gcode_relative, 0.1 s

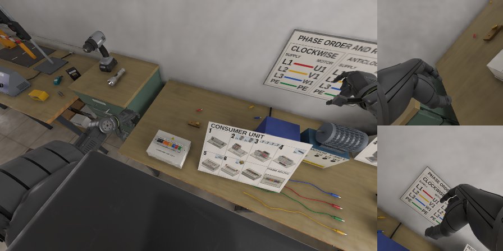R 583 -274 1242, 46 0 -89, 89 0 46, 42, tips 13 2 104, 13 77 105, 5 37 63, -8 34 56, -18 33 50. L 400 452 927, 29 4 -96, -95 13 -28, 23, tips 12 -15 104, 12 -64 106, 6 -36 62, -9 -34 55, -18 -33 50. Base. Head 22 58. Camera 115 26 1553, 49 20 -85, 38 -93 0

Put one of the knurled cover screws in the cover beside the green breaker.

T1 G91 G1 X0.0 Y0.0 Z0.0 A0.0 B0.0 C0.0 S41.6
T2 G91 G1 X20.0 Y-11.1 Z-2.8 A0.8 B2.5 C-4.5 S22.7
